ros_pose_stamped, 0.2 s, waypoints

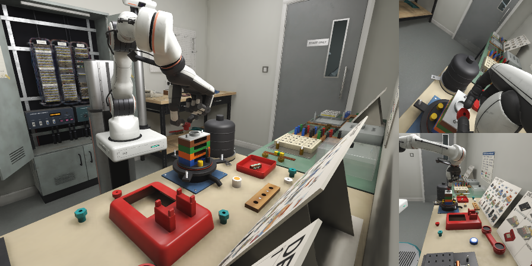R 602 16 197, -9 3 -100, -20 98 5, 9, tips 24 44 155, 25 85 158, 9 64 89, -14 61 80, -31 60 72. Base. Camera 1123 -361 361, -74 61 -29, 63 77 1
pose: {position: {x: 0.6016, y: 0.0156, z: 0.1968}, orientation: {x: 0.101, y: -0.994, z: -0.022, w: 0.045}}
gripper: {position: 0.0088}
thumb: {thumb_x: 0.0241, thumb_y: 0.0440, thumb_z: 0.1550}
index: {index_x: 0.0253, index_y: 0.0846, index_z: 0.1576}
middle: {middle_x: 0.0094, middle_y: 0.0636, middle_z: 0.0887}
ring: {ring_x: -0.0143, ring_y: 0.0612, ring_z: 0.0796}
little: {little_x: -0.0312, little_y: 0.0597, little_z: 0.0722}
base: {forward: 0.0000, left: 0.0000, turn_left: 0.000}

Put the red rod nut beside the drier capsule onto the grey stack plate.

pose: {position: {x: 0.6017, y: 0.0160, z: 0.1890}, orientation: {x: 0.102, y: -0.994, z: -0.021, w: 0.045}}
gripper: {position: 0.0000}
thumb: {thumb_x: 0.0251, thumb_y: 0.0548, thumb_z: 0.1509}
index: {index_x: 0.0271, index_y: 0.0745, index_z: 0.1525}
middle: {middle_x: 0.0094, middle_y: 0.0637, middle_z: 0.0887}
ring: {ring_x: -0.0146, ring_y: 0.0616, ring_z: 0.0795}
little: {little_x: -0.0311, little_y: 0.0597, little_z: 0.0726}
